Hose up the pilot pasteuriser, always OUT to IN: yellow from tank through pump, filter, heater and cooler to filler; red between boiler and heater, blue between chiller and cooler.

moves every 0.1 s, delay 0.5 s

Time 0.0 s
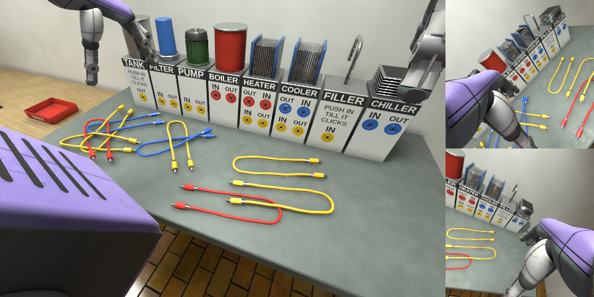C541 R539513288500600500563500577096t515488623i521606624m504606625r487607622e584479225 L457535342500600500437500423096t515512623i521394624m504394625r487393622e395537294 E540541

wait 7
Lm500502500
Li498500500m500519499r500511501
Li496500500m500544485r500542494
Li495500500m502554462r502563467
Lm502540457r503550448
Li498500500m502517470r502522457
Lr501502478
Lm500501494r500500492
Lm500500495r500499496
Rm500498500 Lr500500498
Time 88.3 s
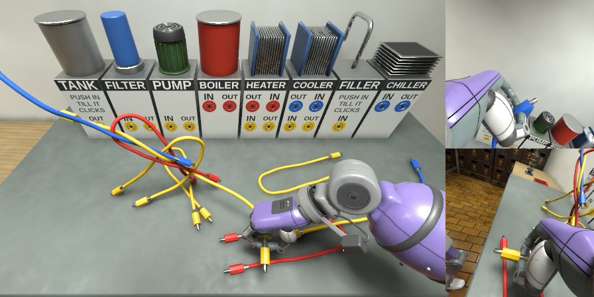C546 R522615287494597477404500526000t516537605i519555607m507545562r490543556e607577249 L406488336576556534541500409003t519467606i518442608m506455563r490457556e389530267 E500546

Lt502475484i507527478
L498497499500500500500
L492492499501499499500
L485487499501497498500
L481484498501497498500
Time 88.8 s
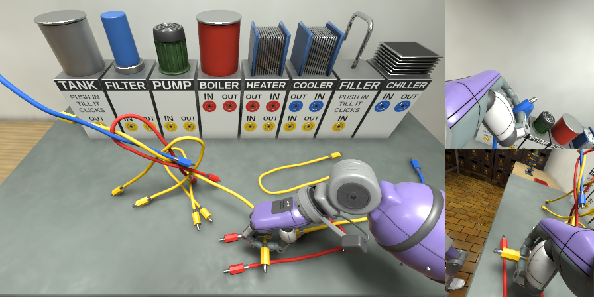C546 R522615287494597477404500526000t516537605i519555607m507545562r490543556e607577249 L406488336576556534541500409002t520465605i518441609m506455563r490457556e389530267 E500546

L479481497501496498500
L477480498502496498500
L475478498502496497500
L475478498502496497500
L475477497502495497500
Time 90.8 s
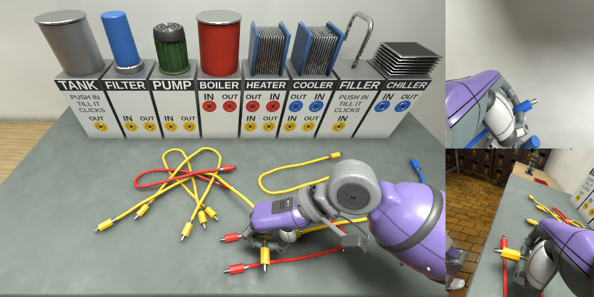C546 R522615286494597477404500526000t516537605i519555606m507545562r490543556e607577249 L374459333575541552558500418002t519465605i518441609m506455563r490457556e395495261 E500546

hold
hold
hold
hold
hold
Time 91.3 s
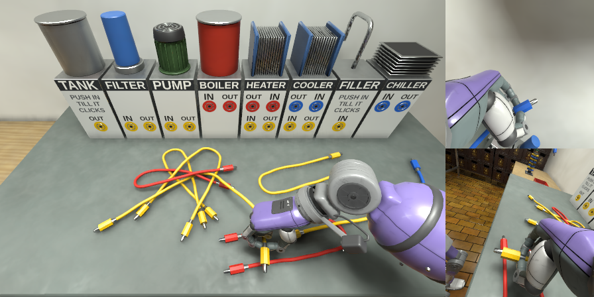C546 R522615287494597477404500526000t516537605i519555606m507545562r490543556e607577249 L374459333575541553558500418002t519465605i518441609m506455563r490457556e395495261 E500546

hold
hold
hold
E503500
E521499
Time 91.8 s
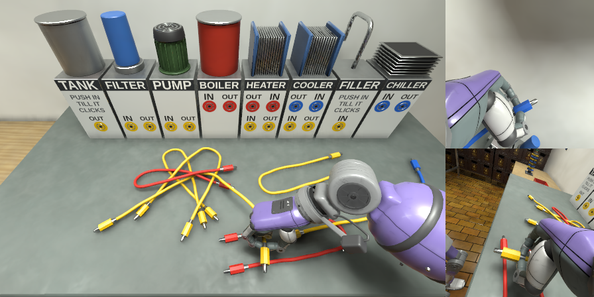C546 R522615287494597477404500526000t516537605i519555606m507545562r490543556e607577249 L374459333575541553558500418002t519465605i518441609m506455563r490457556e395495261 E500546

E551497
E583495
E602494
E601494
Lt501477487i507528475 E577495
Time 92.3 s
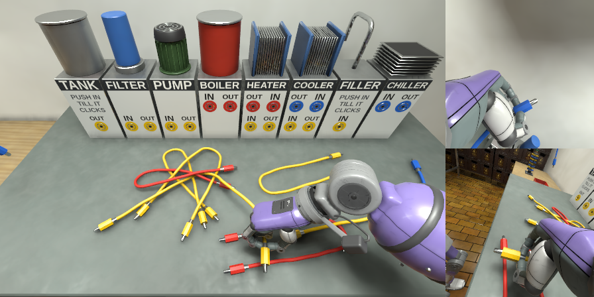C546 R524615286493597477404500528000t516537605i519555606m507545562r490543556e608577247 L377459336576541551556500417002t519465605i518441609m506455563r490457556e395495264 E501546

hold
hold
hold
hold
hold
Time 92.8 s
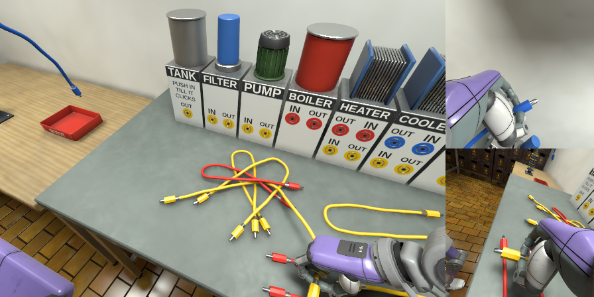C544 R548616269484597482427500569000t516537605i519555606m507545562r490543556e605577196 L439459380590541511512500401002t519465605i518441609m506455563r490457556e423496307 E528544

hold
Lt506476486i507527477
hold
hold
hold
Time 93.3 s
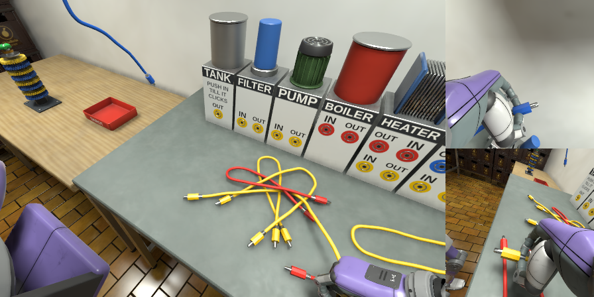C544 R550616266482597484432500573000t516537605i519555606m507545562r490543556e603578189 L449459384591541505506500400002t515466606i519442608m506455563r490457556e429496312 E532544

hold
hold
hold
hold
hold
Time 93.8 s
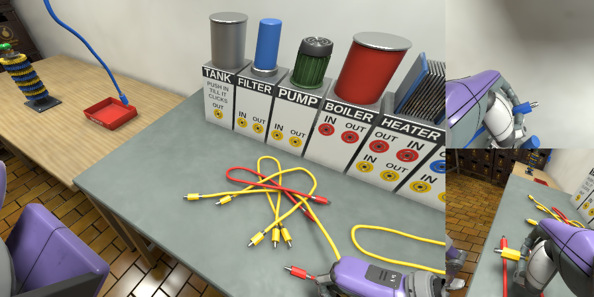C544 R551616266482597484432500573000t516537605i519555606m507545562r490543556e603578189 L449459384591541505506500400003t516466606i518442608m506455563r490457556e429496312 E532544

hold
hold
hold
hold
hold
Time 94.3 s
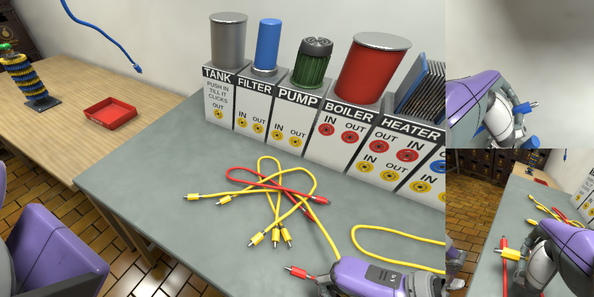C544 R551616266482597484432500573000t516537605i519555606m507545562r490543556e603578189 L449459384591541505506500400003t516466606i518442608m506455563r490457556e429496312 E532544

hold
hold
hold
hold
hold
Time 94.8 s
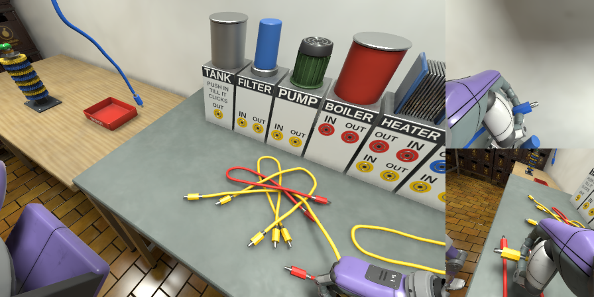C544 R551616266482597484432500573000t516537605i519555606m507545562r490543556e603578189 L449459384591541505506500400003t516466606i518442608m506455563r490457556e429496312 E532544

hold
hold
Lt506475485i507527478
hold
hold
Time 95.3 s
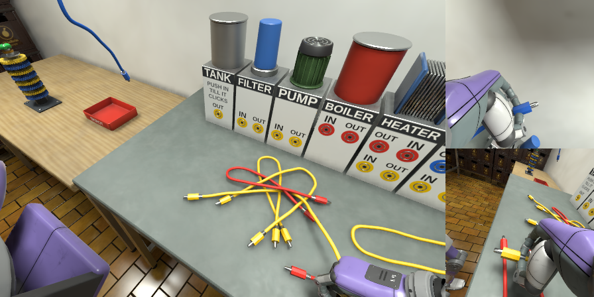C544 R551616266482597484432500573000t516537605i519555606m507545562r490543556e603578189 L449459384591541505506500400003t516466606i518442608m506455563r490457556e429496312 E532544

hold
hold
hold
hold
hold
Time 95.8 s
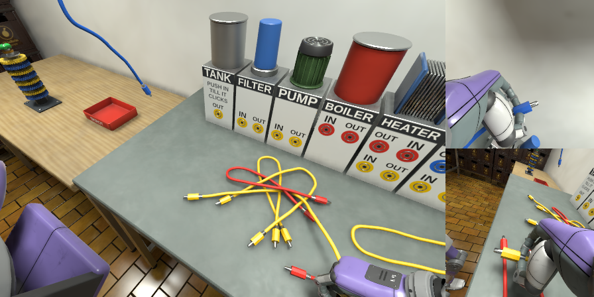C544 R551616266482597484432500573000t516537605i519555606m507545562r490543556e603578189 L449459384591541505506500400003t517466606i518442608m506455563r490457556e429496312 E532544

hold
hold
hold
hold
hold
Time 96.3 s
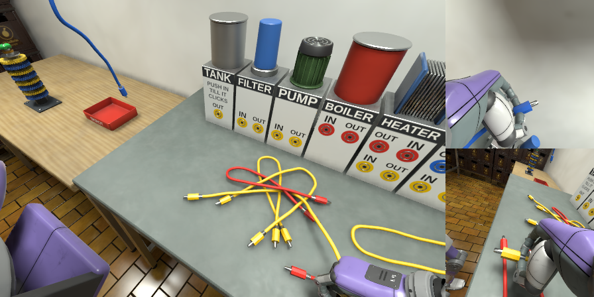C544 R551616266482597484432500573000t516537605i519555606m507545562r490543556e603578189 L449459384591541505506500400003t518466606i518442608m506455563r490457556e429496312 E532544

hold
hold
hold
hold
hold
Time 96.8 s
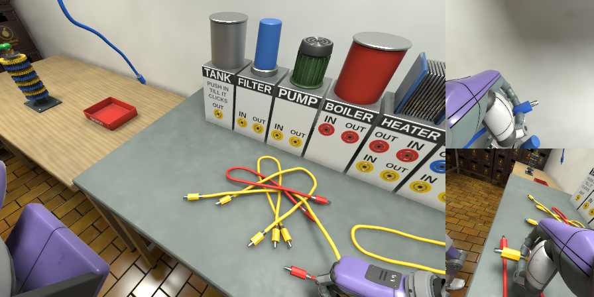C544 R551616266482597484432500573000t516537605i519555606m507545562r490543556e603578189 L449459384591541505506500400003t518466606i518442608m506455563r490457556e429496312 E532544

hold
hold
hold
hold
hold
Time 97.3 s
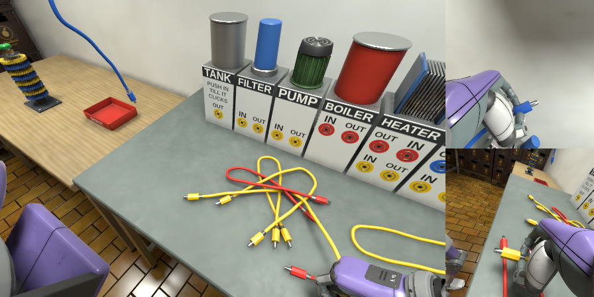C544 R551616266482597484432500573000t516537605i519555606m507545562r490543556e603578189 L449459384591541505506500400003t518466606i518442608m506455563r490457556e429496312 E532544

hold
hold
hold
hold
hold
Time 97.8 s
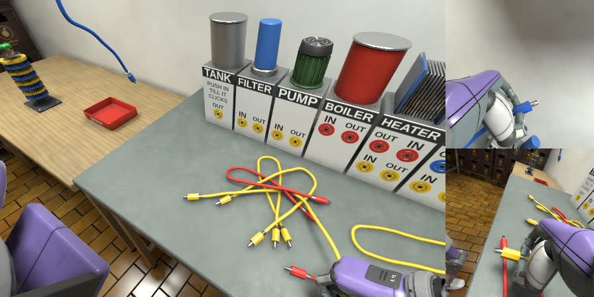C544 R551616266482597484432500573000t516537605i519555606m507545562r490543556e603578189 L449459384591541505506500400003t518466606i518442608m506455563r490457556e429496312 E532544

hold
hold
hold
hold
hold
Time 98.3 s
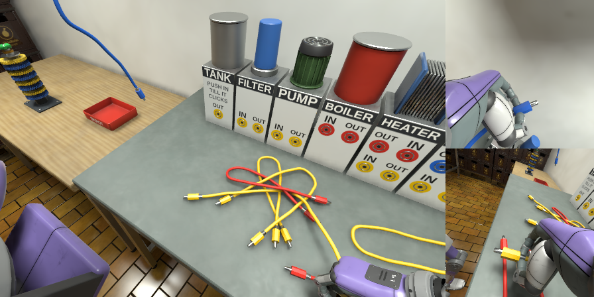C544 R551616266482597484432500573000t516537605i519555606m507545562r490543556e603578189 L449459384591541505506500400003t518466606i518442608m506455563r490457556e429496312 E532544

hold
hold
hold
hold
hold
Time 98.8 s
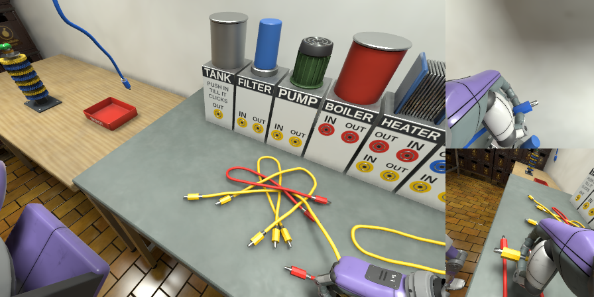C544 R551616266482597484432500573000t516537605i519555606m507545562r490543556e603578189 L449459384591541505506500400003t518466606i518442608m506455563r490457556e429496312 E532544

hold
hold
L505504498500499501500
L510510495
L515517493500498502500
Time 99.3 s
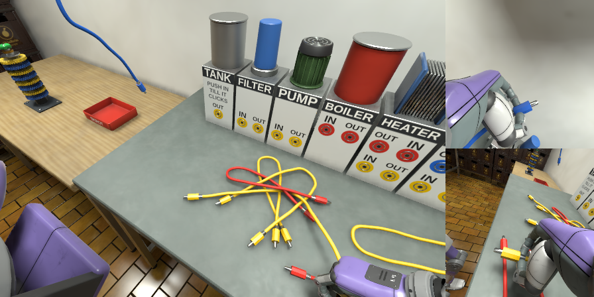C544 R551616266482597484432500573000t516537605i519555606m507545562r490543556e603578189 L449459384591541505506500400003t518466606i518442608m506455563r490457556e429496312 E532544

L520521490500498502500
L527528485499497503500
L532535482499497505500e485548501
L533541482499497507500e483542497
L529543484498497509500e486534495
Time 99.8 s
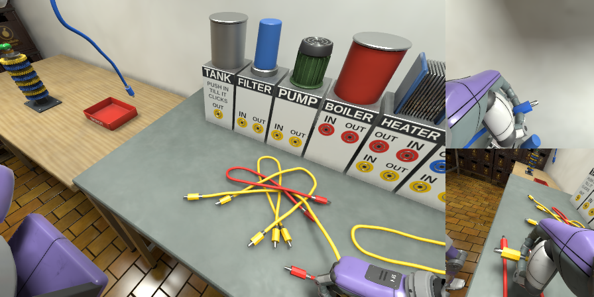C544 R551616266482597484432500573000t516537605i519555606m507545562r490543556e603578189 L453463382590543507508500400003t518466606i518442608m506455563r490457556e428506316 E532544

L524546487498496513500e489525495
L518549491497496516500
L513551494497496516500
L508552496497495514500
L504554497497494511500
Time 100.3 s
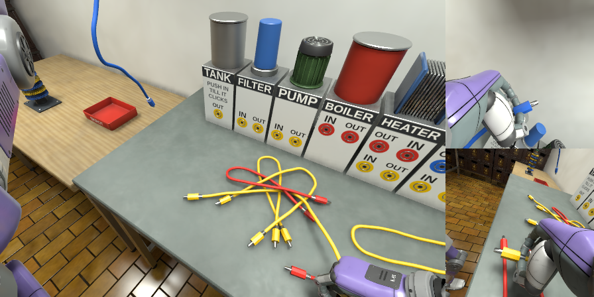C544 R551616266483597484432500573000t516537605i519555606m507545562r490543556e603578189 L469483374584552513515500401003t518466606i518442608m506455563r490457556e421529317 E532544

L501553497497493508500
L496554498497492507500
L490552497498492507500
L485549496498492507500e481517479
L481549495497491506500e492530484
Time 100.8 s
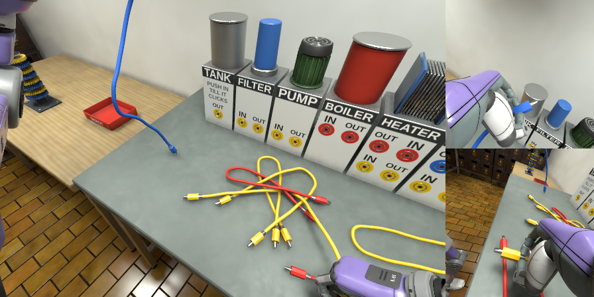C544 R550616266482597484432500573000t516537605i519555606m507545562r490543556e603578189 L475511371567572517524500403003t518466606i518442608m506455563r490457556e413539312 E532544

L477550496497490506500
L473549496497490506500
L474548497496489506500
L476550499496488506500
L483550504496489506500
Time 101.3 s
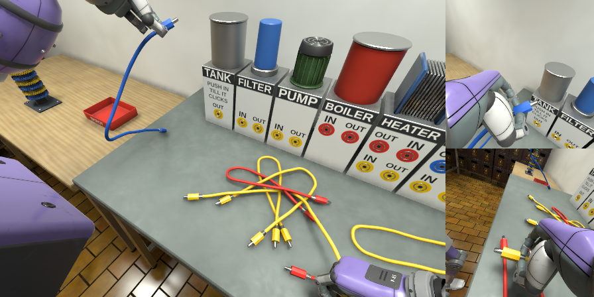C544 R550616266482597484432500573000t516537605i519555606m507545562r490543556e603578189 L469539369555580524539501408003t518466606i518442608m506455563r490457556e403548301 E532544

L490553508495489506500
L498553513496488506500
L506550517496488505500
L512549521496489505500
L516547523497490504500
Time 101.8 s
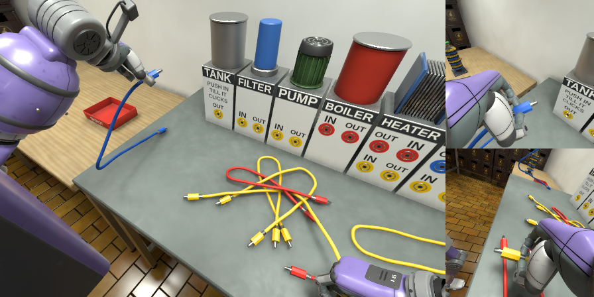C544 R551616266482597484432500573000t516537605i519555606m507545562r490543556e603578189 L456565369542586529557500418003t518466606i518442608m506455563r490457556e402565291 E532544

L518547524497491504500
L519547524497492503500
L518545525497494503500t505475484i507526479
L518546525497495503500
L515542521
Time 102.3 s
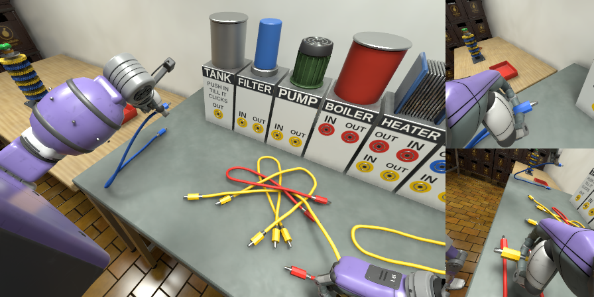C544 R550616266483597484432500573000t516537605i519555606m507545562r490543556e603578189 L458593379528592529572500431003t518466606i518442608m506455563r490457556e412572296 E532544

L512537516499499501500e524507506
Re502497500 L506530509e514504502
L503524503
L501513500
L500505500
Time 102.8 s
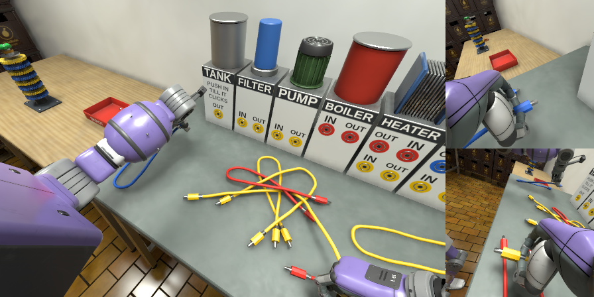C544 R550616266483597484432500573000t516537605i519555606m507545562r490543556e603578189 L467617391520594526579501439003t520466606i518442608m506455563r490457556e432581303 E532544

hold
L500500500
L500501500500500499500t501479488i505522484
Lt500492496i502510495
Lt500501500i500501500
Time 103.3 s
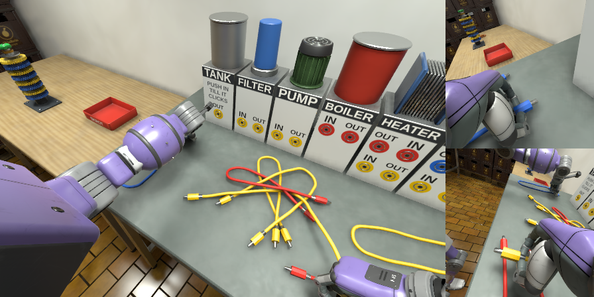C544 R550616266482597484432500573000t516537605i519555606m507545562r490543556e603577190 L469628394519595526579501439003t520466606i518442608m506455563r490457556e436583303 E532544

L500499500i500499500
Lt501502500i500499499
Lt500502500i500499499
Lt500505500i500496499m500500501r500501501
Lt498509501i499491499m500501505r500502505
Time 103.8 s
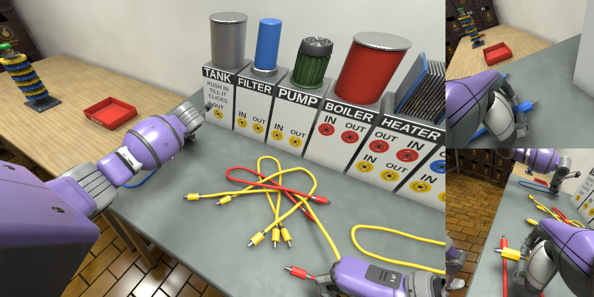C544 R551616266482597484432500573000t516537605i519555606m507545562r490543556e603577189 L468628394520594526579500439004t520467606i518441609m506455563r490457556e436583303 E532544

Lt497507501m500501506r500501505
Lt498501500i499496500m500500506r500501505
Lt499498499m500500506r500501505
Li500501500m500500505r500501505
hold
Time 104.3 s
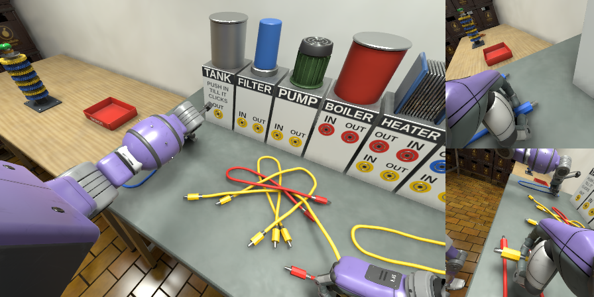C544 R550616266482597484432500573000t516537605i519555606m507545562r490543556e603577189 L469628394520594526579500439013t520474607i518435608m506456564r490458557e436583303 E532544

hold
L500499500m500500501
L500496500
L500492500
L500483500
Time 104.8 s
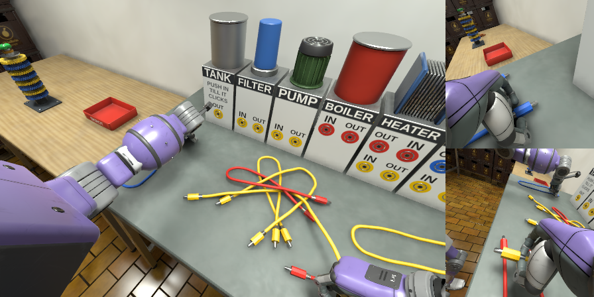C544 R550616266482597484432500573000t516537605i519555606m507545562r490543556e603577189 L469628394520594526579500439016t517475606i517431608m506456573r490460566e436583303 E532544

L501474498
L509470487
L518472474
L525480464501499499500e498505494
L529489459e501509492
L531495456e506512491
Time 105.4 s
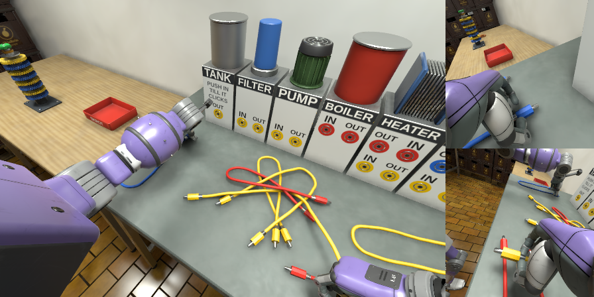C544 R550616266482597484432500573000t516537605i519555606m507545562r490543556e603577189 L468622394520594526579500439016t517475606i517431608m506456574r490459566e435581304 E532544

L531498456500500499500e510514490
L533500454501499499500e513515489
L532501456501499499500e516514490
L532504456e518515489
L530509457500500499500e523520482
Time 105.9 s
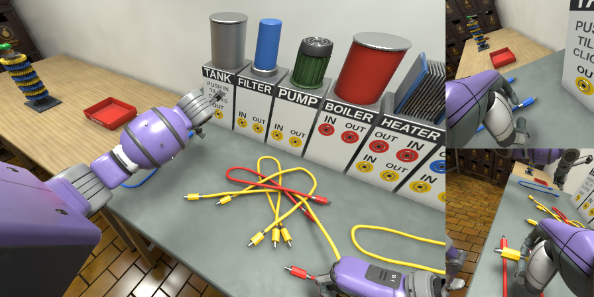C544 R550616266482597483432500573000t516537605i519555606m507545562r490543556e603577190 L480611377521594528580500440016t517475606i517431608m506456574r490459566e435585300 E532544

L521517470e518520479
L511523485500499500500e508513483
L504517496
L501507499500500500500
hold
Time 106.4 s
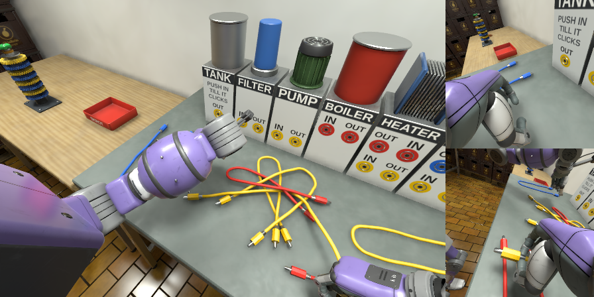C544 R550616266482597484432500573000t516537605i519555606m507545562r490543556e603577190 L497612354522593530580500440016t517475606i517431608m506456574r490459566e443593294 E532544

hold
L507512509
L513523517
L511522514
R500500500 L505515507
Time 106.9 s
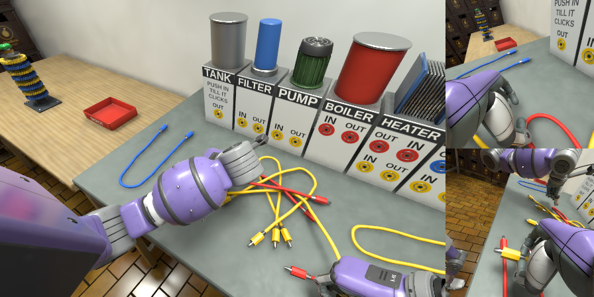C544 R551616266482597484432500573000t516537605i519555606m507545562r490543556e603577189 L501619348522593530581500441016t517475606i517431608m506456574r490459566e446597289 E532544

L501509503
L500506501
L501504501
hold
hold
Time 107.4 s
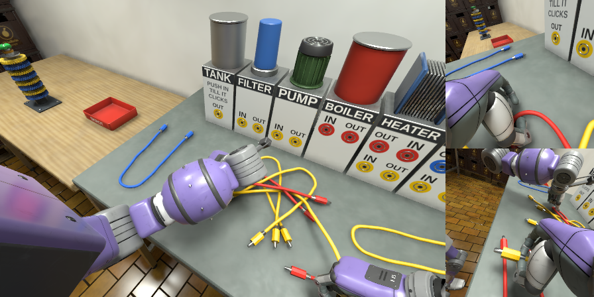C544 R550616266482597484432500573000t516537605i519555606m507545562r490543556e603577189 L505627353522593530581500441016t517475606i517431608m506456574r490459566e450597289 E532544

Lt500498500i500503500
Lt500495500i500505500
hold
Li501505500
Li501505500
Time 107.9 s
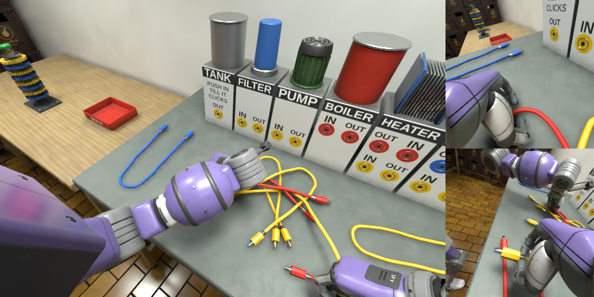C544 R550616266482597484432500573000t516537605i519555606m507545562r490543556e603577190 L505629354522593530581500441016t517474606i517432607m506456574r490459566e450598289 E532544

Lt500498500i501505500
Lt500498500i500505500
Lt500497500i500505500
Lt500497501i500504501
Lt500496501i501504501
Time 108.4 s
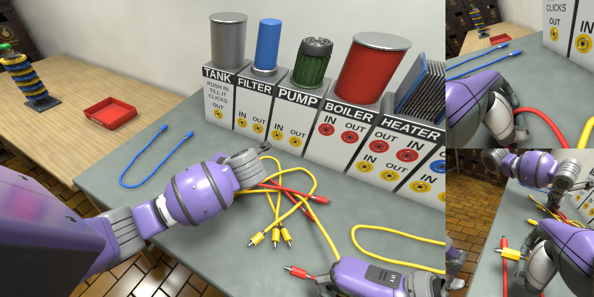C544 R550616266482597484432500573000t516537605i519555606m507545562r490543556e603577190 L505629354522593530581500441008t518470606i518438608m506456574r490459566e450598289 E532544

Li501505500
L500501500t500496500i501505499
Lt500496498i500506497
Lt502485491i503515489m500500497r500500498
Lt503476483i505523481r500500497
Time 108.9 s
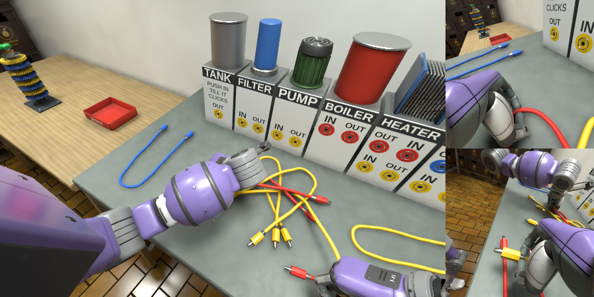C544 R550616266482597484432500573000t516537605i519555606m507545562r490543556e603577190 L505629354522593530581500441001t518466606i519444608m506456574r490459566e450598289 E532544

Lt504473481i506525479m500500497r500500497
Lt504474482m500500497r500500497
Lm500500497r500500497
Lm500500497r500500497
Lm500500497r500499497
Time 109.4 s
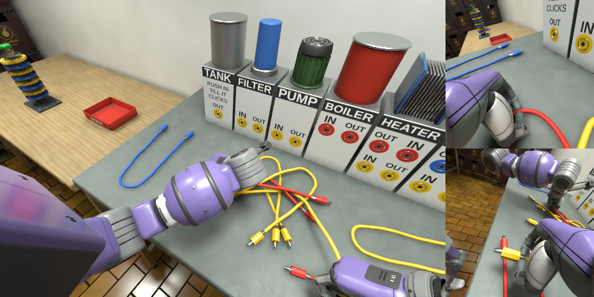C544 R550616266482597484432500573000t516537605i519555606m507545562r490543556e603577190 L505629354522593530581500441000t518464606i519446608m506456573r490459565e450598289 E532544

Lm500500497r500499497
L499500500m500500497r500499497
L495496503m500500497r500499498
L489491507
L480487512t503476484i505524481m500499498r500499499
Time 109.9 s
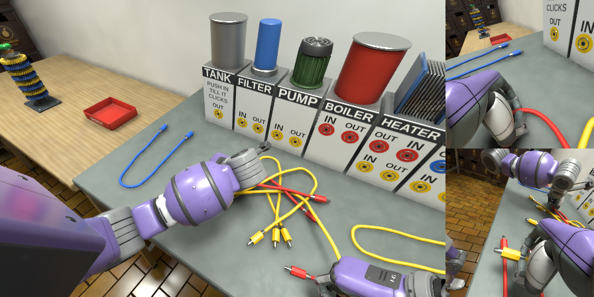C544 R550616266482597484432500573000t516537605i519555606m507545562r490543556e603577190 L505629353522593530581500441000t518463605i519446608m507456568r490459560e450598289 E532544

L473486516500501500500t503480487i505521485m500499498r500499498e477491508
L467486519t502484491i504518489m500499498e472488509
L464485521t501488494i502514492r500499499
Rt505524483i505476482 L463484521t502484491i504516489
L462483520500502500500t502481488i504518486m500500501r500500501
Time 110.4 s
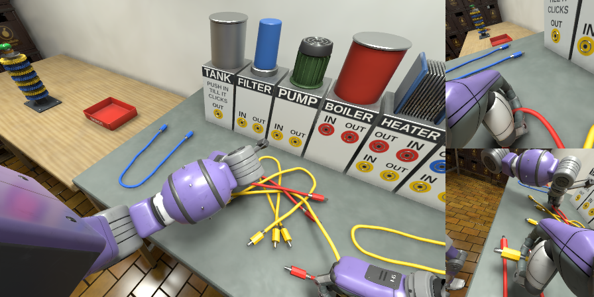C544 R550616266482597484432500573000t516538605i519555606m507545562r490543556e603577190 L502626355522593530581500441000t518463605i519446608m507456564r490458556e447596290 E532544

L462481520500503500500t503478486i504521484
L462478519501504500500t503476484i505522482e468480504
Rt507521486i505480484 L463476518501505500500t504474482i506524480e467477503
Rt507523485i505479483m500499499 L465474516500506500500t504473480i506525478
Rt507523484i505479482 L468469512500508500500
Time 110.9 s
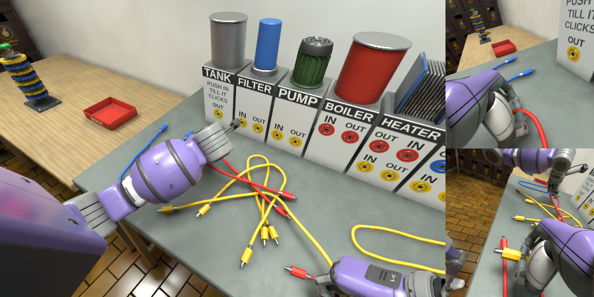C544 R550616266482597484432500573000t515538604i519555607m507545562r490543556e603577190 L484618365523593529580500440000t518465606i519447609m507455561r490456555e432590293 E532544

Rt509524483i505479480 L470465508500509500500t504473481
Rt509520486i504486487 L475461503500511500500
Rt508519487i503487489 L478458499500512500500
L483457494500513500500
L486456491500513500500
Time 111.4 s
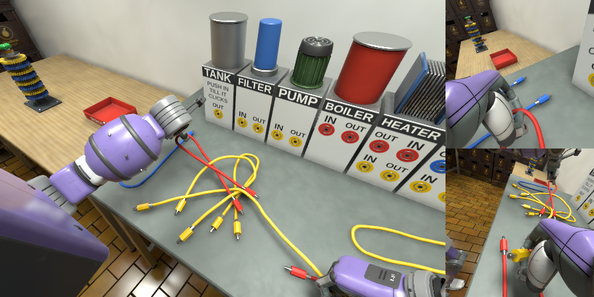C544 R550616266482597484432500573000t512545603i520546605m506546563r490543556e603577190 L465606374525593527573500432000t518464606i519447608m507455562r490456555e415578294 E532544

L489457488500514500500
L490458486500514500500
L492459483500515500500
L493458480499516500500
L495460477499516500500
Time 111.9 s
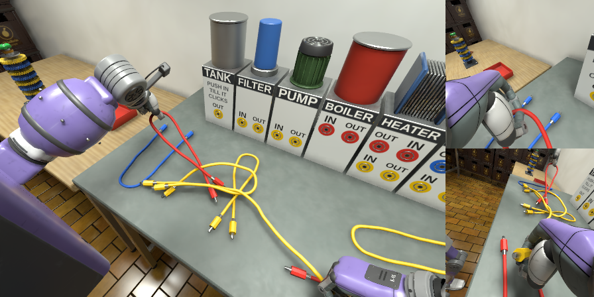C544 R550616266482597484432500573000t513549602i521540601m506546563r490543556e603577189 L453584374531593521557500418000t518464606i519447608m507455562r490456555e402565291 E532544

L497463475500516500500
L499465471500517500500
L501470469499517500500
L502476469499515500500e497495499
L503483470499513500500e494494495
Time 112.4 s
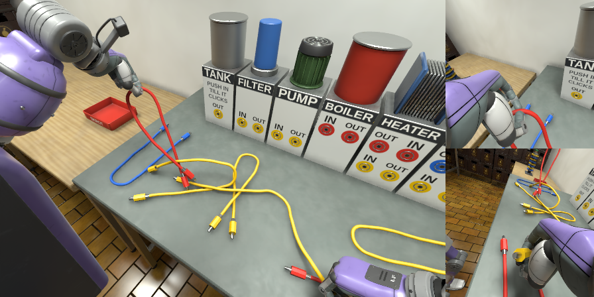C544 R550616266482597484432500573000t512549602i521539601m506546562r490543556e603577189 L449562364535593512532500405000t518464606i519447608m507455562r490456555e398561289 E532544

L504491472499510500500e495499494
L505496475499508500500e495501493
L504498480499506500500e494499492
L503498484500505500500e493497491
L503499488500504499500e495498493
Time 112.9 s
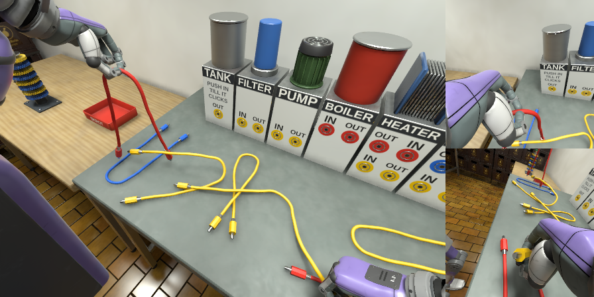C544 R551616266482597484432500573000t512549602i521539601m506546562r490543556e603577189 L449546348537593502504501400000t518464606i519447608m507455562r490456555e397559288 E532544

L502499491499503500500e497499496
L501499495499502500500e498499498
hold
hold
L500499500
